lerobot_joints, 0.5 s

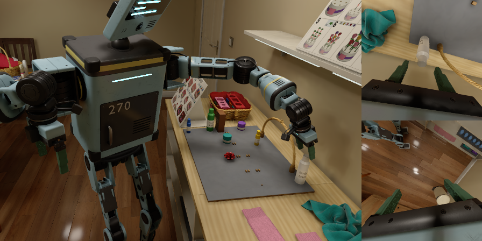R joints 97 81 -62 132 -75 107 -47, 297 -364 1140, 0 0 -100, 99 17 0, 110. L joints 108 47 -114 62 79 -70 83, 603 513 988, 18 36 -92, -89 45 0, 66. Torso joints 500. Base. Camera 990 -497 1576, -68 58 -44, 64 77 3
{"right_j1.pos": 97.0, "right_j2.pos": 81.4, "right_j3.pos": -62.3, "right_j4.pos": 131.7, "right_j5.pos": -74.9, "right_j6.pos": 107.2, "right_j7.pos": -47.2, "right_grip.pos": 100, "left_j1.pos": 107.6, "left_j2.pos": 46.7, "left_j3.pos": -114.0, "left_j4.pos": 62.0, "left_j5.pos": 78.6, "left_j6.pos": -70.3, "left_j7.pos": 83.3, "left_grip.pos": 60, "t1.pos": 499.6, "forward.pos": 0.0, "left.pos": 0.0, "turn_left.pos": 0.0}

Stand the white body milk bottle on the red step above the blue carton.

{"right_j1.pos": 96.9, "right_j2.pos": 81.4, "right_j3.pos": -62.3, "right_j4.pos": 131.7, "right_j5.pos": -75.0, "right_j6.pos": 107.2, "right_j7.pos": -47.2, "right_grip.pos": 100, "left_j1.pos": 105.2, "left_j2.pos": 45.5, "left_j3.pos": -114.9, "left_j4.pos": 60.3, "left_j5.pos": 77.6, "left_j6.pos": -67.4, "left_j7.pos": 84.2, "left_grip.pos": 60, "t1.pos": 499.7, "forward.pos": -0.2, "left.pos": 0.1, "turn_left.pos": 0.0}
